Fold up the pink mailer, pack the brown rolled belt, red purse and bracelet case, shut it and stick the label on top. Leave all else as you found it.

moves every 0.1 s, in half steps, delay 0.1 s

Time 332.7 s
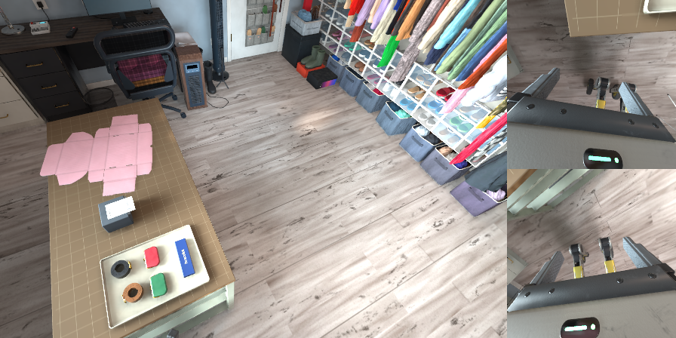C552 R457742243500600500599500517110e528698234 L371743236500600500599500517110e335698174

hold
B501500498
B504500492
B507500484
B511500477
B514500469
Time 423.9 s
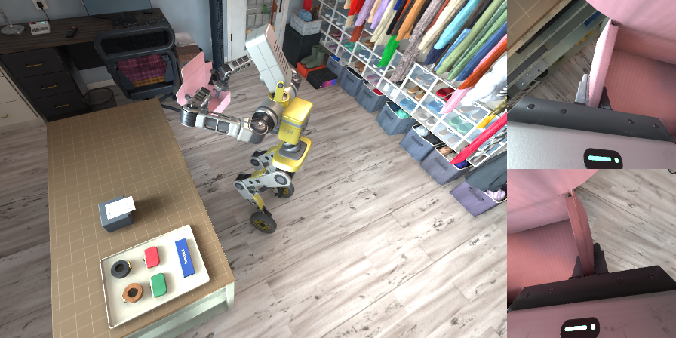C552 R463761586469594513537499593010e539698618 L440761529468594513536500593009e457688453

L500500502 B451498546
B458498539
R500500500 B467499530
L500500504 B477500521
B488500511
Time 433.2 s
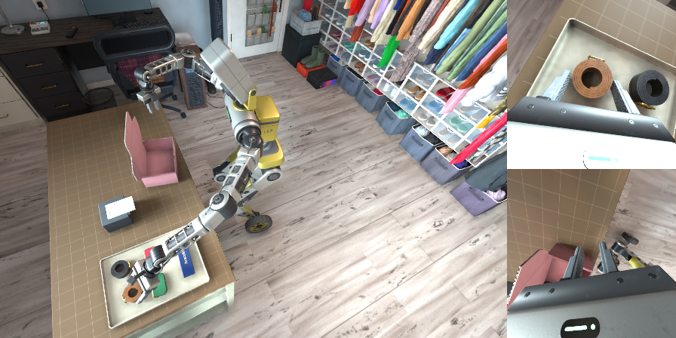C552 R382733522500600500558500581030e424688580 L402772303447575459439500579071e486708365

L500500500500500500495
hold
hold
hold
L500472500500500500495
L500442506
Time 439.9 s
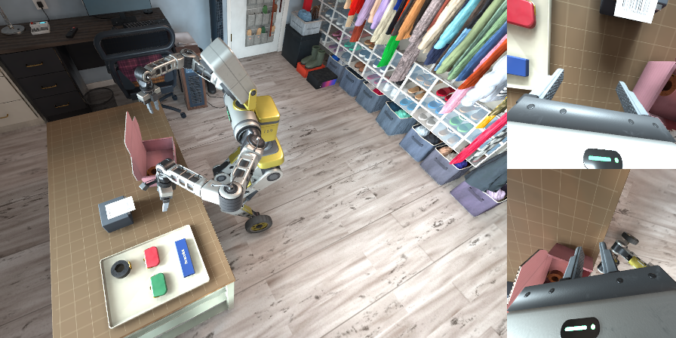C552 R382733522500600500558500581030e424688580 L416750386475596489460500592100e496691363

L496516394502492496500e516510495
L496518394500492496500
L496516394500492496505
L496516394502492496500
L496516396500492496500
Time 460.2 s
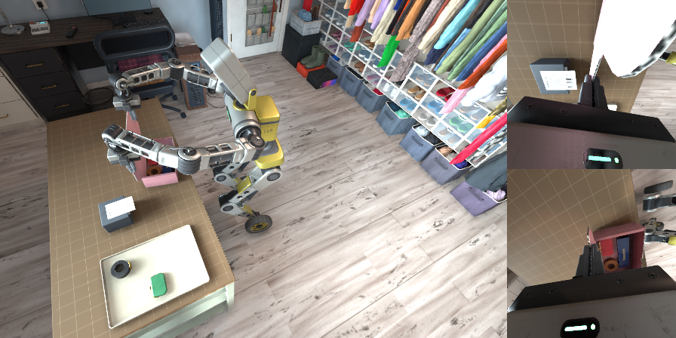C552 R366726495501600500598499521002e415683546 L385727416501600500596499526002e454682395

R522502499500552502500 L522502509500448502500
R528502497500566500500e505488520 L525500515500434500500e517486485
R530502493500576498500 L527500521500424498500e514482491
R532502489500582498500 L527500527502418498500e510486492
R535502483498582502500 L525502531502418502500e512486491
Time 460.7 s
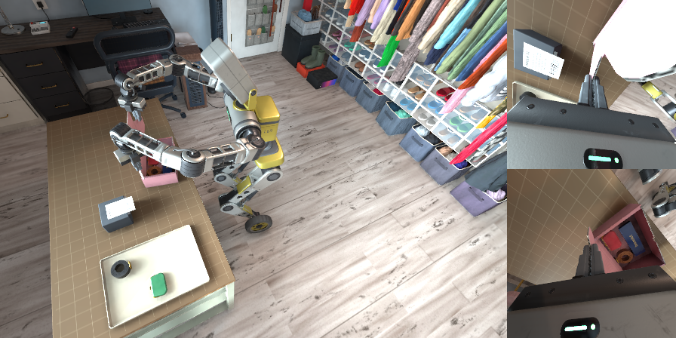C552 R372726494499600500594501465002e416680552 L392727419499600500567501574002e458678391

R535504481496582506500 L525504535500418506500e514484491
R537506480494580510500 L522506537501420512500e516484489
R537510480491574514500 L522510537501426516500e518484489
R537514482487566519500 L523514535503434524500
R537518486483556525500 L525520533503444530500
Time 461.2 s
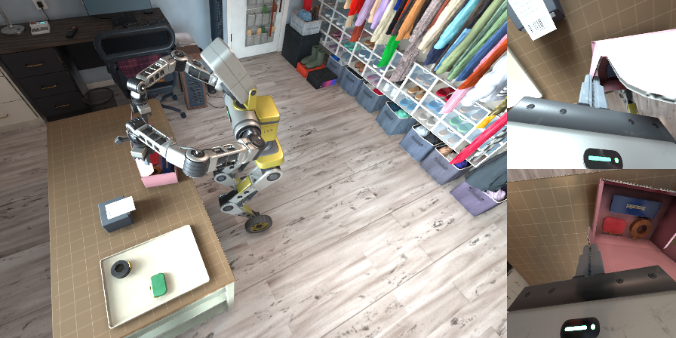C552 R382727490488599497546503411002e419677558 L398728429488599497499503600002e463674387

R536524492483538531500 L527524525500460536500
R536530500485522535500 L529530519498476540500
R536536506486512539500 L531536513494490542500
R536542508488504544500 L532542509490496544500
R534546507488500546500 L532546507488498546500e500508496
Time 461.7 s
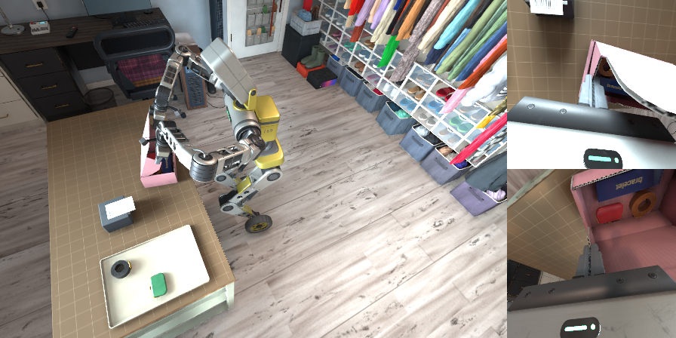C552 R392736489449585488521499402002e422676567 L407738434449585487473499596002e470673381

R530548507488500546500 L528548507488500546500e484518503
R524548507488500542500 L520546505490500542500e470536511
R516542505490500538500 L514542505492500538500e461544516
R510532502493502528500 L508530502495500528500
R506520500495502516500 L504518502497500516500
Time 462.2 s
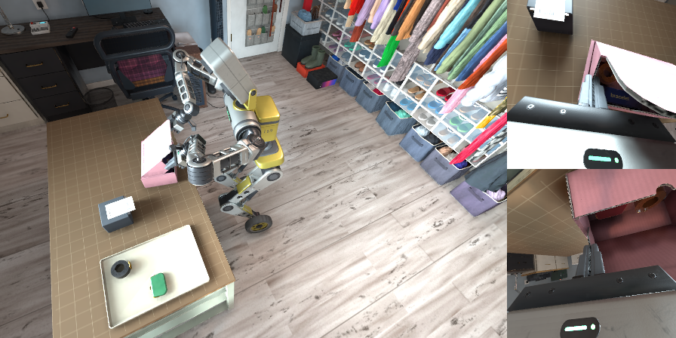C552 R398747491422560481522498403002e417685562 L412749436423560481474498597002e463682384

R502510500498500506500 L500508502500500506500
R500504500500500502514 L500502502500500502514
hold
hold
hold
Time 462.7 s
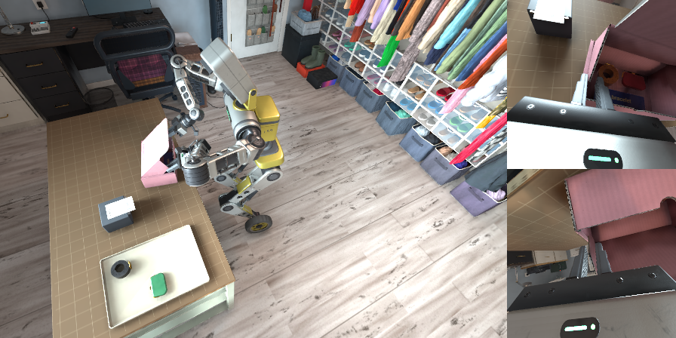C552 R399749491419556480522497402016e416687561 L412750436419556480474497597016e461684385

hold
hold
hold
R497504532500500498500 L509500474498502498500
R489506564502498494504e531492581 L518496447496504494506e565512439
R475496581509496484500 L519478433489512482500e601508420
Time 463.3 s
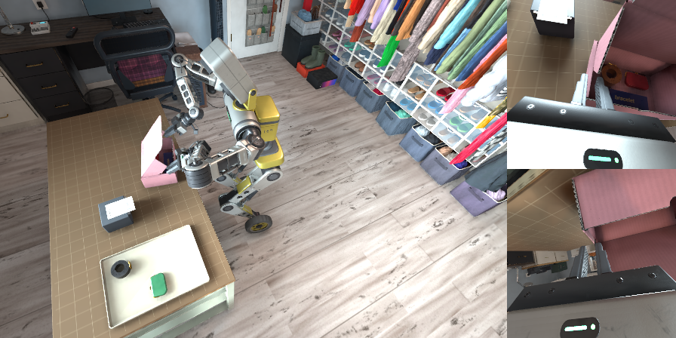C552 R397749498421558481522498403019e420686569 L414750430421557480475499597022e468685378

R457486578515490475503e573490627 L513458432481522469511e613478435
R436490551519476467500 L502436454477528467500
R419498519524464461503 L493424478479530469512
R416500492524458463500 L490422490481530471500
R421500481521458465500 L490424498483530473500
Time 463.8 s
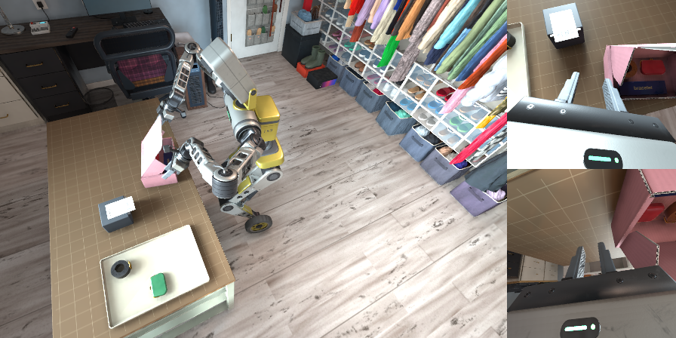C552 R377748508451584478549506413025e430680585 L414731420436576487506522597045e490674369

R425502481521458467500 L490428502483528475513
R427502481521460469500e455518432 L490432502485526477500
R433504483519462469504e451532422 L492434502485524479511e499464522
R445504480517462473500 L492440510487524481500e491464526
R453502476515460479500 L491448518487524481500
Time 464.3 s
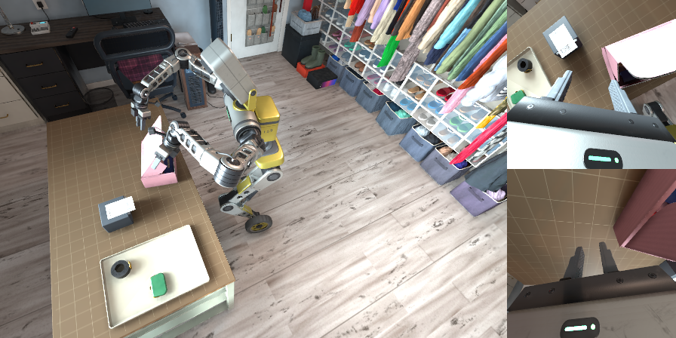C552 R361748503482597481576501435029e419684565 L412714421448585490531530590069e491664375

R457506474513460483500 L491454522487522481500
R468510463509454486500 L490458540489524482506
R486516443504440492500 L487464566489528484500
R503520426498430500500 L484476583489526486503e445466564
R515524419494426504500 L484488591491522488500e445470570
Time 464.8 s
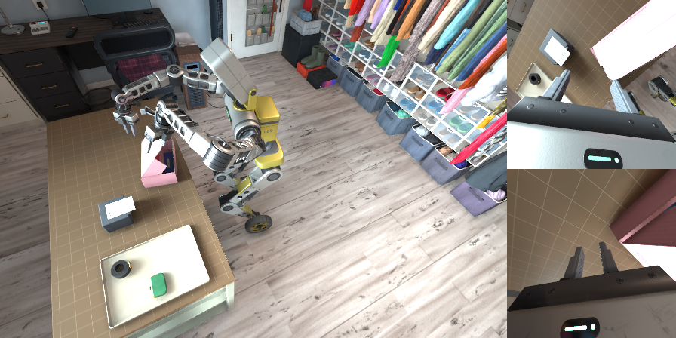C552 R355752489502599484598495481029e413693540 L409703435461591490557532576078e479656387

R524524413490432506500 L482496593494516492500e449478570
R530524407488444503500 L480504591498508496500e451486570
R530522413490464504500 L481506581e459492562
R527518427490484502500 L485506565e470494551
R518510451 L490504542
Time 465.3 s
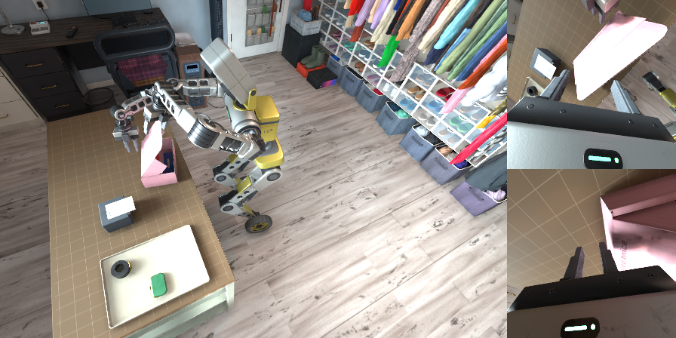C552 R363758466507597477597498524029e414699524 L404704458464593491564532570078e467652405

R507504478 L495502518
hold
hold
hold
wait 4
R506498502 L492506498
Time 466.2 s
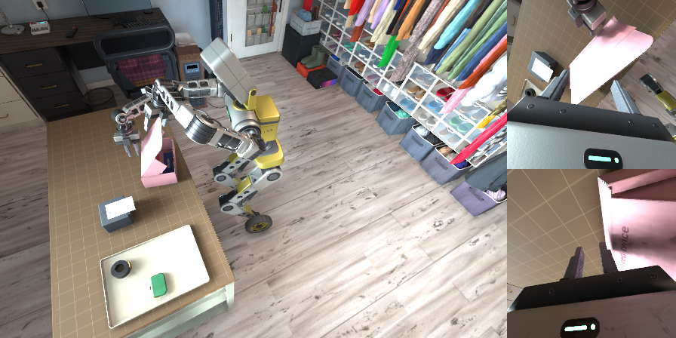C552 R363758463507597476597499524029e415700522 L404704460464593491563532571078e466652407

R512498505 L484514497
R512500505 L484518497
R510502502 L488518497
R510500502 L496516498
R508500502 L500516500
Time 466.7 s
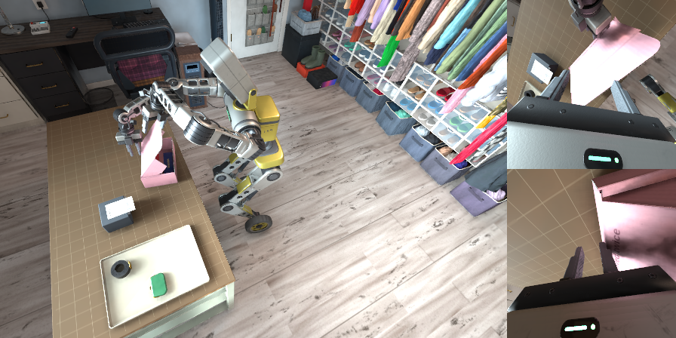C552 R366758464507597476597499524028e414698528 L401707459464593491564531571078e464654407

R510502502500498496503 L502522502498504500500
R510502502500498496503 L506528504496508500500
L506532506492512502500
R510502500 L506538506490518502500
L504544510488522501500
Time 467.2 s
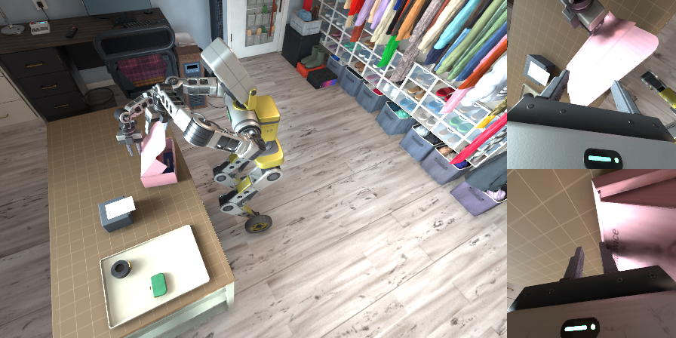C552 R366758464506597475597500523029e414698529 L404711461465593492570532564078e464655406

L502550510486526501500e490506510
L499554512486528499500
L499554512488528497500
R506502498 L497556512490530496500
R504502498 L492558510490530492500
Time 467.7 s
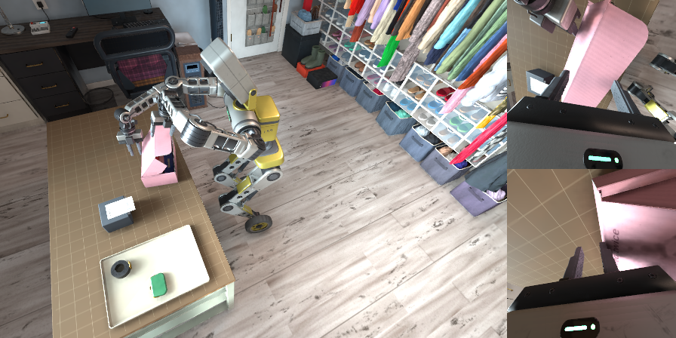C552 R366758465507597475597499524030e414698529 L406723465467594492585533540078e459659408

R502502498 L484558505495524486500
L478556501499518482500
L474552497503510480500e472540511
L472550495505504478500
L476548495505502478500
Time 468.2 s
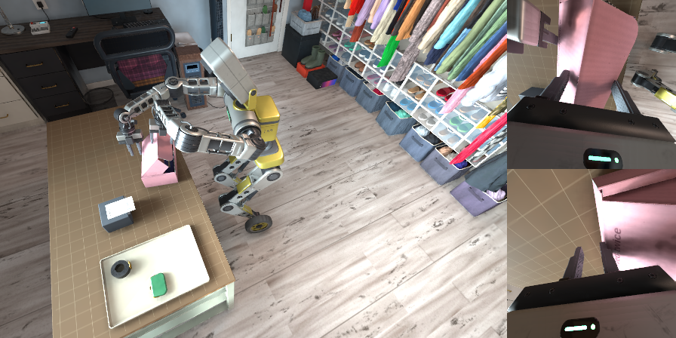C552 R366758465507597475597499524031e414698528 L401739465484599496596516524078e451670410

L482546495505500480500
L490540498502500492500
L496538498500500504500
R502502498 L502532498498498510500
L504528500498498510500
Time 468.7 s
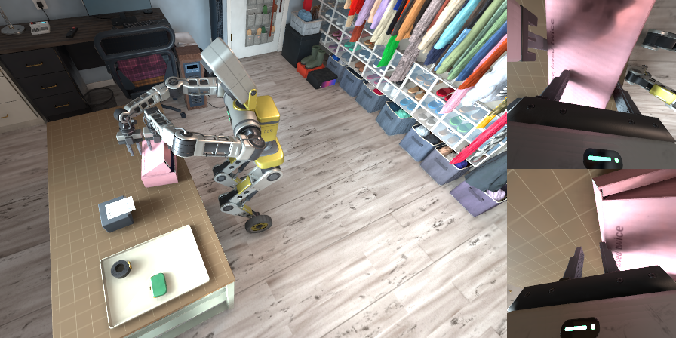C552 R366758465507597475597499524031e414698528 L399747465490599498597511524078e448676411

R500502498 L508526500
R498502498 L510526500e500502500
R496502496 L516526503503500486500
R494502498 L520522503507500474511
R492500500 L520522503507500472500
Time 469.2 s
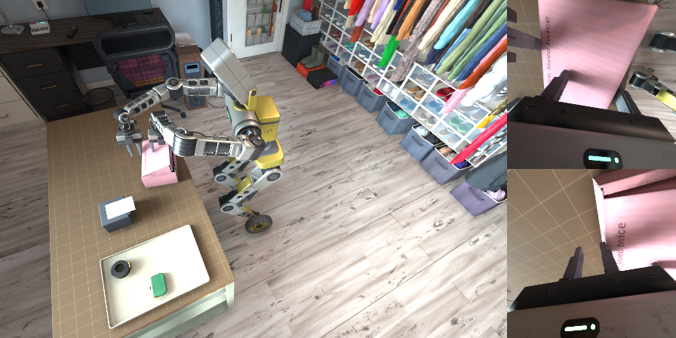C552 R366758464508597475597498524031e414699526 L402752466493600498597508524090e447678411

R492500498 L514520503505500480508
L512518503503500486500
R496500500 L506516500502500490500
L504516500
L504512500
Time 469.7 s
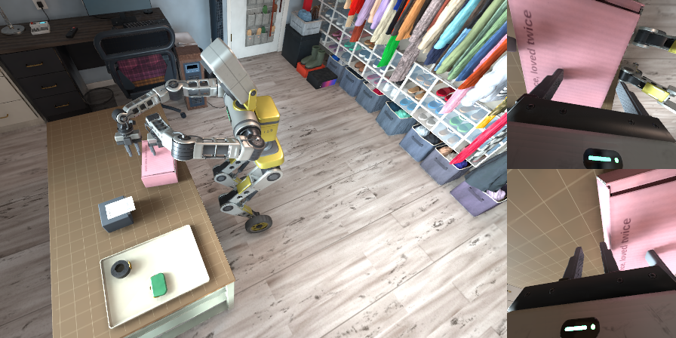C552 R364758464508597475597498524031e414699524 L403755466503600501597497524098e446682411

L504508500
hold
R500502500
hold
R498498500 L504502500
R498486498 L504480496
R496472498 L507456486500500498497
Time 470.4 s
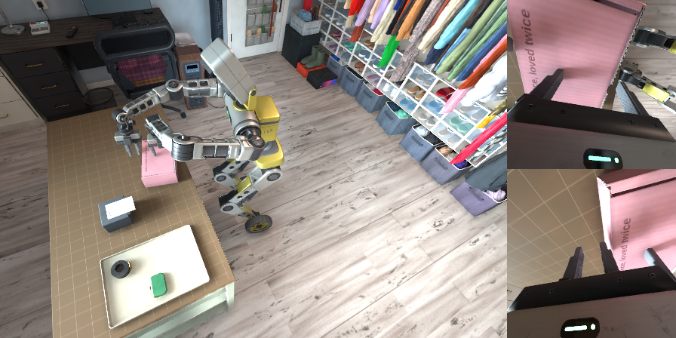C552 R364758464508597476597498524031e415699524 L404755466503600501597497524098e446682411

R494458500 L508450454498498504500e526464463
R496450502500502500500 L511464424496498510495e539466440
R501454518504514502500 L510480406495496516500e547472430
R510466536508524502503 L504490402493496520491
R518480551510532502500 L496496400489496528500
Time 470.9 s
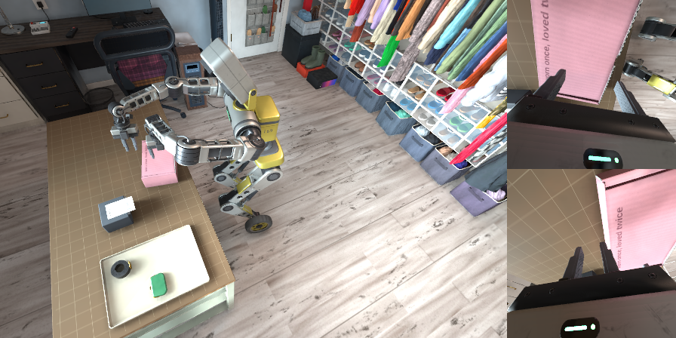C552 R364747466505597477598499517031e414691530 L406746448494600498596507526082e457674395

R526490555512536503503 L486504399484494537488
R526494557512536503500 L476510399480490547500e552488450
R526494557510536502500 L470514399478488555486e546494458
R526494557510536502500 L466516402477488559500
R526494555512536503504 L464516406475490561487
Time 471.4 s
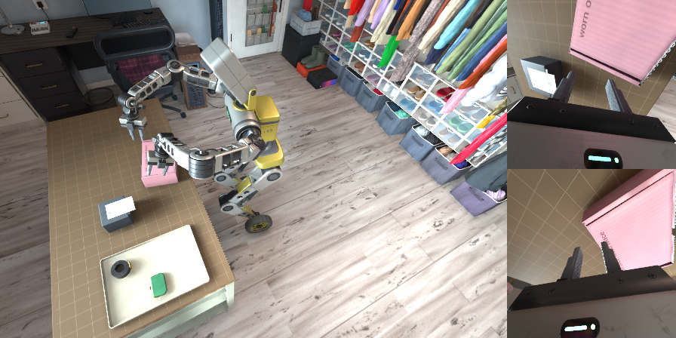C552 R371744482496599486599502484036e415682548 L400748421454586479582550529056e470673381

R524494553512534503500 L460516408475490563500
R522494547510530500500 L458512414477490561491e512580462
R518496537508524500500e513478523 L459512428480490555500e505596466
R513498527506516500500 L460510442482490545500e501588478
R505498514502508500500 L475506469489494528500e496554494
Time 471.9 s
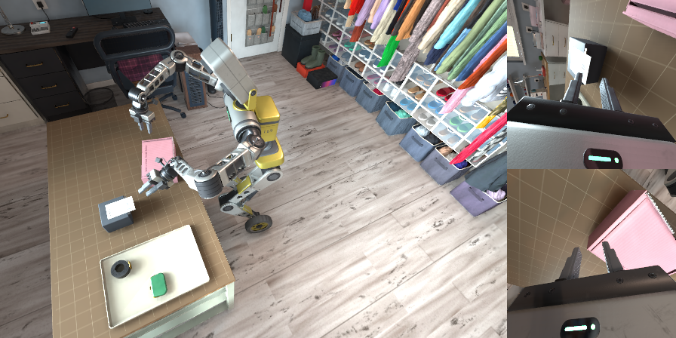C552 R376742494492600497591506458040e419676557 L389752399420545460541589520034e473693372

R502500506 Le498520500
L498500498
hold
hold
hold
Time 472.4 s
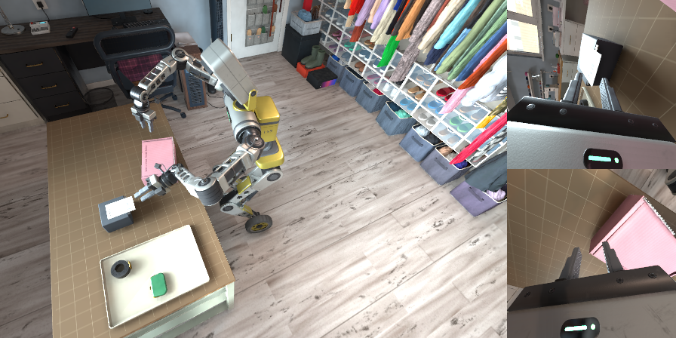C552 R377742495492600498590506456040e419676557 L387752396418538457533593518034e473695372

L500502502
R500502498
hold
hold
hold
L479508487500498500500e496518500
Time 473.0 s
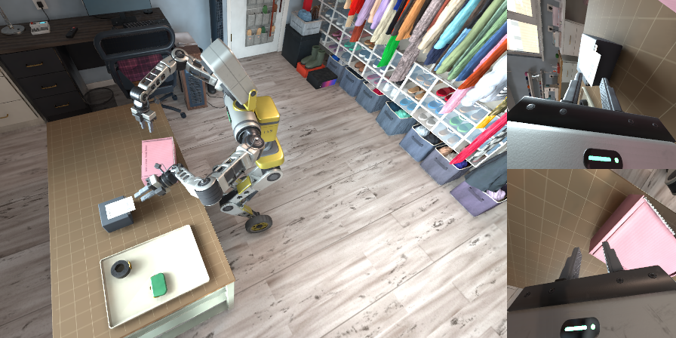C552 R377742495492600498590506456040e419676557 L387753396418538457533593517034e473695372

L461516476e492526502
L461520474500498500500e490520506
L469516483
L480508491
hold
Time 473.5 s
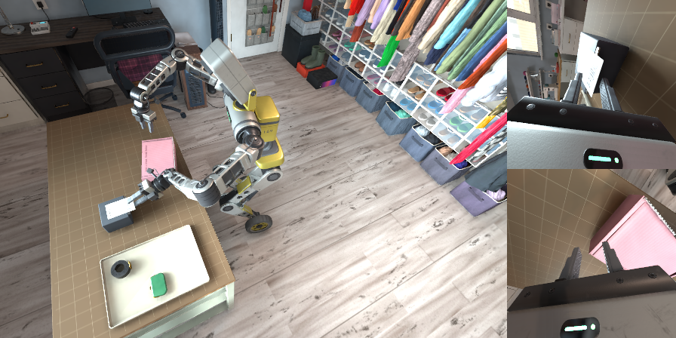C552 R377742495492600498590507456040e419676557 L378757391419538456533593518034e470700374

L500500500
L500500500500500500466
R500500500
hold
hold
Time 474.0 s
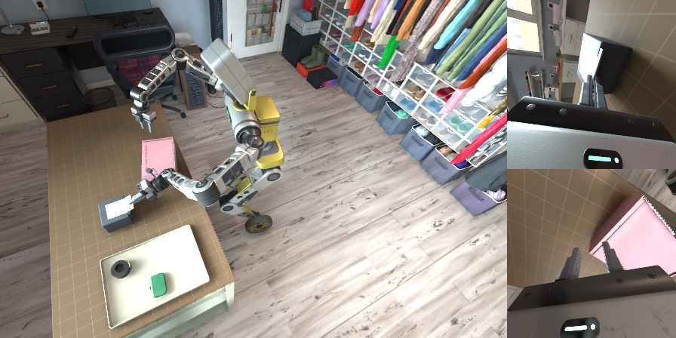C552 R377742495492600498590506456040e419676557 L378755391418536455532593517000e470700374

hold
hold
L506490502
L508470506
L513448521502502496500
L512436537502504494500
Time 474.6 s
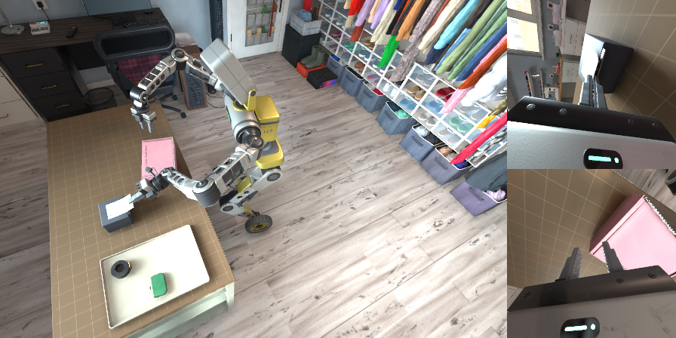C552 R377742495492600498590506456040e419676557 L379751392418538456533593518000e472697373

L510432554502506492500e498454508
L511434569502506492500e487450517
L515444581504508490500
L516458589505510488500
L520474595505510488500
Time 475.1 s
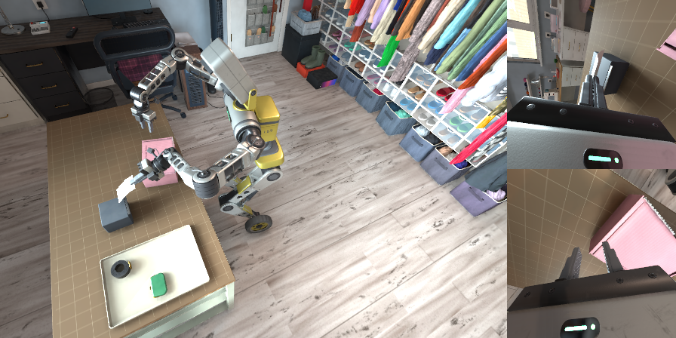C552 R377742495492600498590506456040e419676557 L383734410419545463542589518000e469685377

L522488601505510488500
L522494601505510488500e458478548
L522496601505510488500e460478550
L524496601505510488500e460484552
L524498599506510488500e462490556
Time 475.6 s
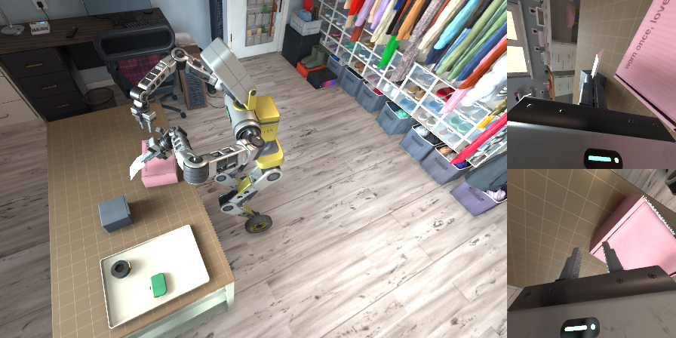C552 R377742495492600498590507456040e419676557 L389731438422556472553583517000e458680390

L522498595506510488500e466490557
L520498589505510488500e470492553
L515498565502508492500e478494541
L508500538502504494500
L503500518
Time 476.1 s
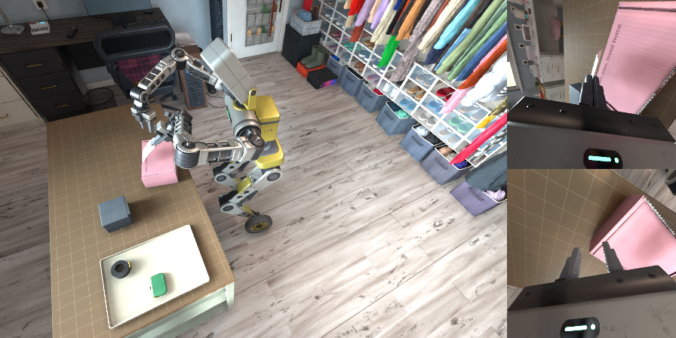C552 R377742495492600498590507456040e419676557 L395731460425564481562577515000e451678402

hold
hold
hold
hold
R501502486500510500500 L504512500
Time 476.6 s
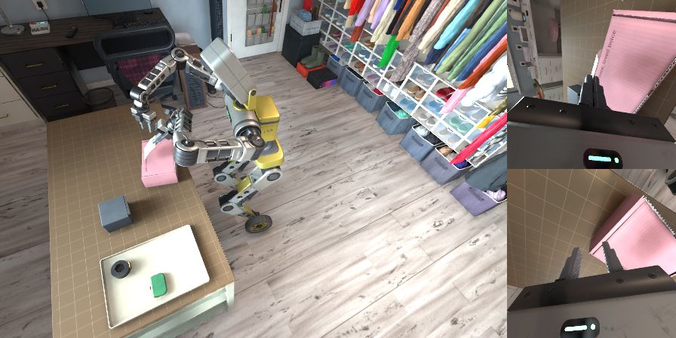C552 R377742495492600498590506456040e419676557 L395731461426565481563576516000e451678403

R503504472498518500500 L508526502
R506506460498524502500 L510530502500500504500
R504504456496530502500 L512528505498500510500
R504506452496532502500 L514528505497500512500
R504506452496532502500 L516528505498502510500
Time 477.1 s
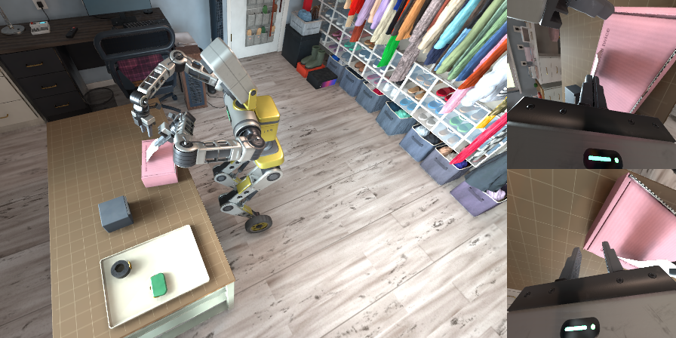C552 R378743486490600497578506438040e417676548 L397737462423561481559579515000e448682405

R506506452496532502500 L520530503498500510500
R506506452496532500500 L522532505497500512500
R504508452496532500500 L518532507495500514500
R504506452496532502500 L516532505495500512500
R506506452496530502500 L514530503497500512500e489518524
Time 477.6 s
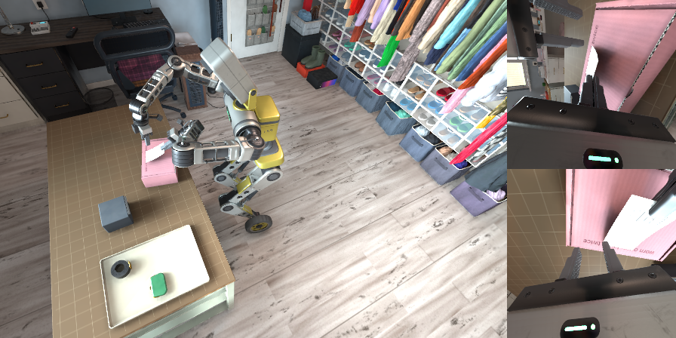C552 R379745471488599497553504415040e417676536 L403747463416550479549586512000e445688409

R506508452496530502500 L510526502498500510500
R508518454496532502500 L506520502498500508500
R512528456496530502500e506504458 L504516500498500508500
R515536467496524500500 L502514500
R515538477496516500500 L502508500500498504500
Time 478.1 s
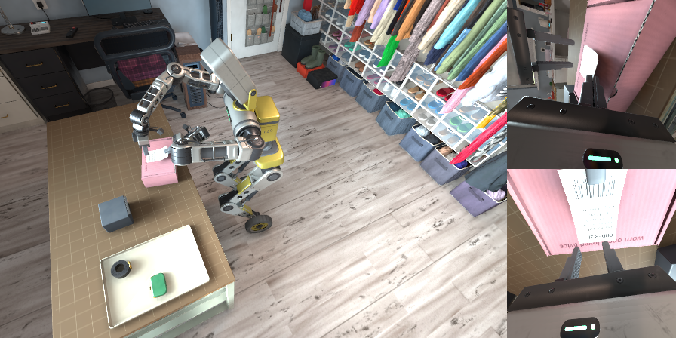C552 R382750460487599497530501405040e418679525 L405752464413543479542590510000e443692414

R510532490498508500500 L502504500500500502500
R506522498 L502502500500500500510
L506498500500500498500
R500506500500500500500 L516496505500500494500
L534496509503500488500
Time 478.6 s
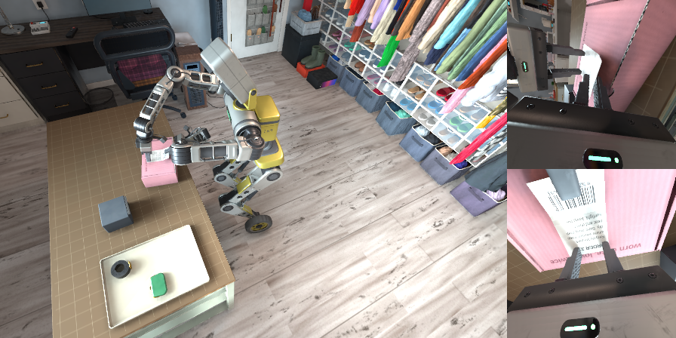C552 R383755458486599497524500403040e418680524 L406752464413544478543590510010e443693414

L550498512505500482500
L554512510505500478500
L548530506505500478500
R504506502 L526550499505500486500
R510506502 L502560494e498532504
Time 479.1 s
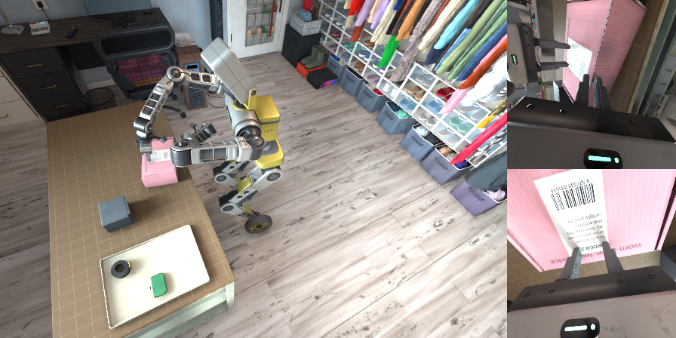C552 R384755458486599497524500403039e418680524 L418756466421558481557581514010e442697413

R524508507 L490550494e498522506
R540508510 L488530495
R550508512 L492514498
R555510514
R555510516502500492500 L494502498
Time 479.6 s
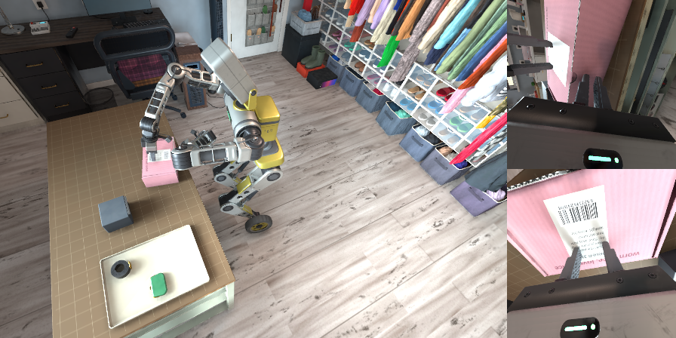C552 R392756460485599496524500403040e419676528 L417765465422559481557581514010e442700414

R557510514503500488500
R556508512503500488500
R550508512503500488500
R538508510
R526508507
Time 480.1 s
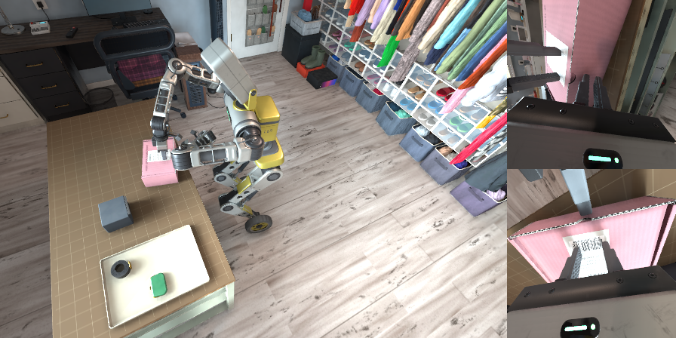C552 R405756463492600498524500403039e419674530 L417766465422559481557581514010e442700414

R516506505
hold
hold
hold
R500484500 L513494479500500494500
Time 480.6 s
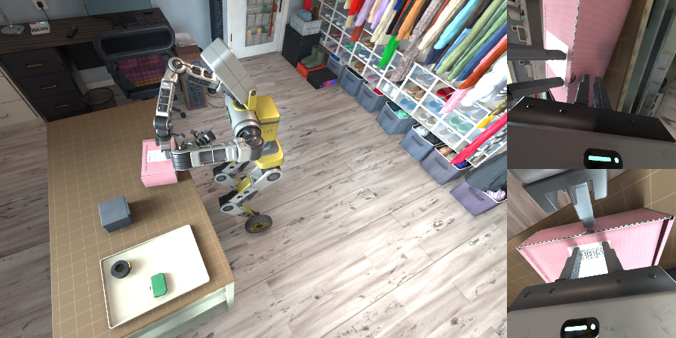C552 R407756464493600498524500403039e419673531 L417766465422559481557581514010e442700414

R496460502500500498505 L528488453503500488510
R489436514 L535476435505500482500
R487430529500500500510 L531466427505500478526e554450406
R486442551e512466553 L521454427505500476500e572438401
R483458567500500500510 L509444428505500476517e586438404
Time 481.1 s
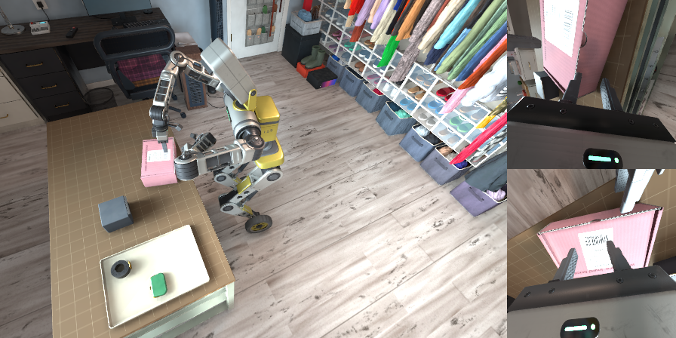C552 R404741472493600498524500403064e422666539 L424756446435574484572567517050e454689391

R483464575 L505440430505498476500
R485466577500500500510 L505440430505498476516
R485466575 L505440430505500476500
R485468573502500500506 L505440432507500476511
R487474564 L504448442507500480500
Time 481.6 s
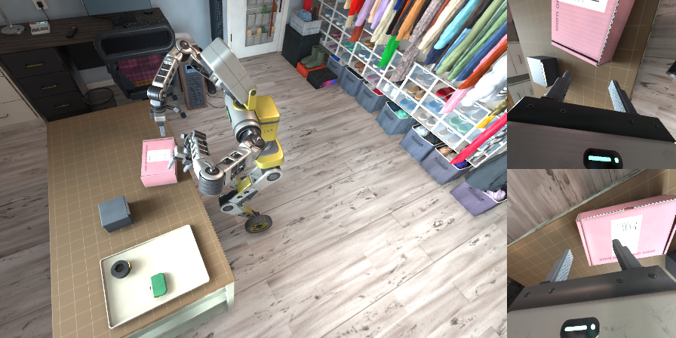C552 R400731493493600498524500403080e426663560 L425739427452587489584549522080e481680371

R490480550 L504460454503500484500
R493490528 L501478474500500490500
hold
R500500500 L500500498
hold
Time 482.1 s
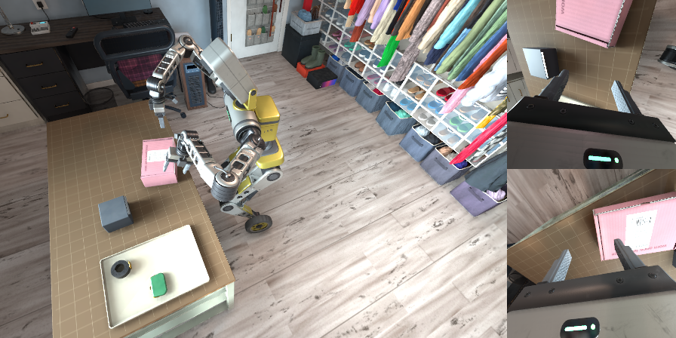C552 R398729498493600498524500403080e428664565 L426735423458590490587544522080e488679368

hold
hold
hold
hold
hold
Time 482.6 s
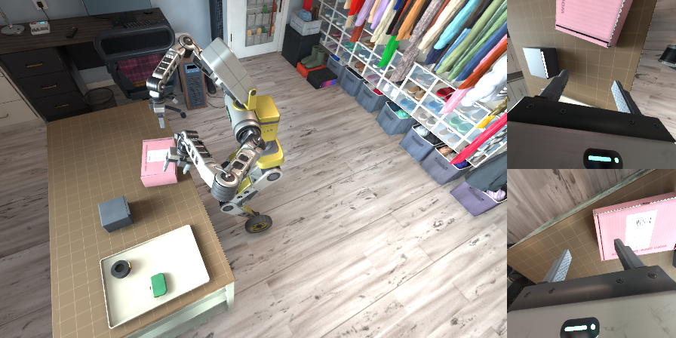C552 R399729498493600498524500403080e428663565 L426735423458590489587544522080e488679368

hold
hold
hold
hold
hold
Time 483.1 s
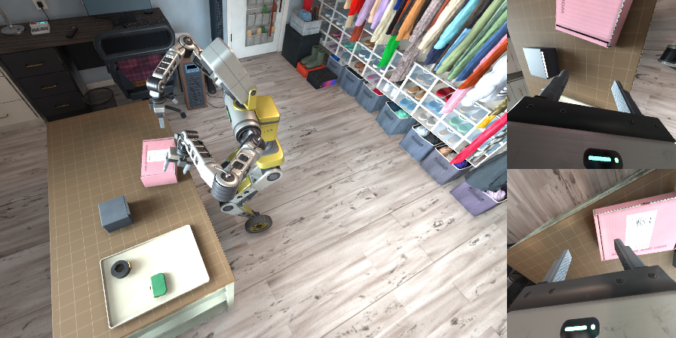C552 R399729498493600498524500403080e428663565 L426735423458590489587544522080e488679368

done
